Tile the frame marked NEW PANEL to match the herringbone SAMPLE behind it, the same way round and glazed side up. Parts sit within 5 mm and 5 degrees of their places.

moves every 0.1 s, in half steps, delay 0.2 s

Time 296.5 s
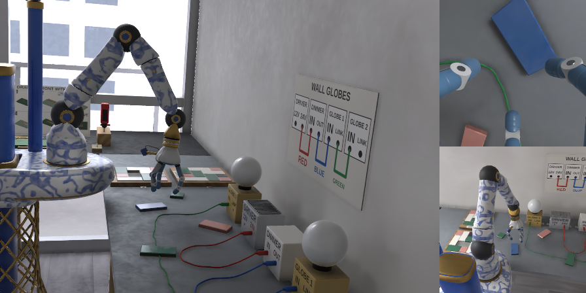C513 R464643679489598485561519577074t500455647i539522647m461522647e424516696

R518500366502538496500
R513500364500538496500
R506500363500538496500
R502500363500538496500
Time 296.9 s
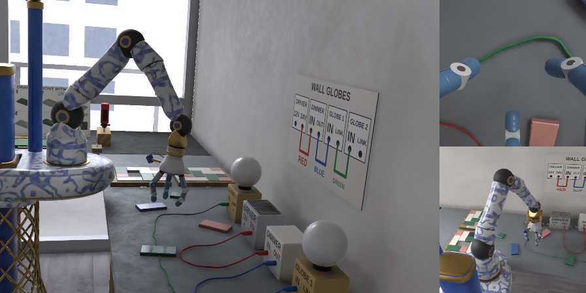C513 R469643650487599491581516556074t500455647i539522647m461522647e430520681

R495506360500536496500e516538430
R490512360500536496500
R488522374500534496500
R486530391500528496500
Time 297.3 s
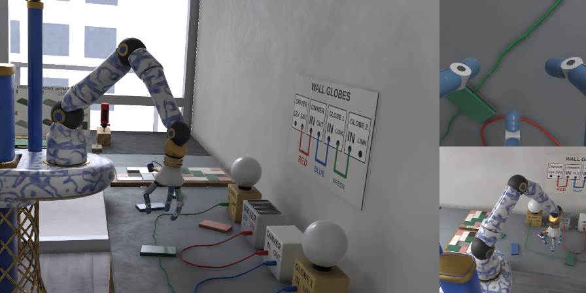C513 R468644616487599496595513528074t500455647i539522647m461522647e434530661

R487532416499522497500
R491530440499516497500
R493524468499508497500
R497516488
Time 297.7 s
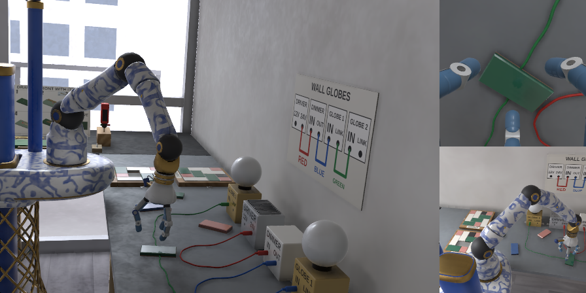C513 R465649596488599499599512510074t500455647i539522647m461522647e435538650

R499508497
hold
hold
hold
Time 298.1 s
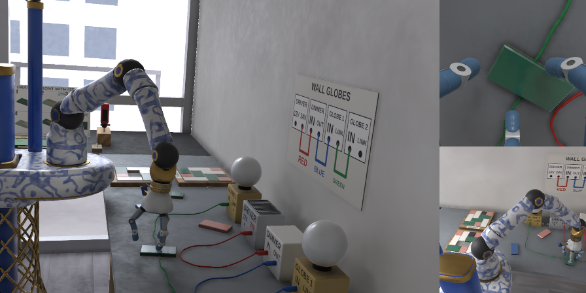C513 R464653592489599499599511506074t500455647i539522647m461522647e435542646

hold
R502510501
R504520502500502500500
R504520502
R501516503
